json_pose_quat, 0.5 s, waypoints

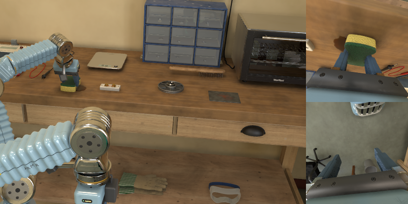R 424 -203 957, 0 0 -100, 0 100 0, 94. L 122 649 885, 0 46 -89, -100 0 0, 45. Camera 563 -741 1520, -5 89 -45, 100 8 5
{"right": {"position": [0.424, -0.203, 0.957], "rotation": [0.000, 0.000, -1.000, 0.000], "gripper": 0.094}, "left": {"position": [0.122, 0.649, 0.885], "rotation": [0.166, -0.689, 0.686, 0.167], "gripper": 0.045}}

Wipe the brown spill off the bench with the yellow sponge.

{"right": {"position": [0.425, -0.203, 0.957]}, "left": {"position": [0.185, 0.649, 0.884], "rotation": [0.166, -0.689, 0.686, 0.164], "gripper": 0.043}}
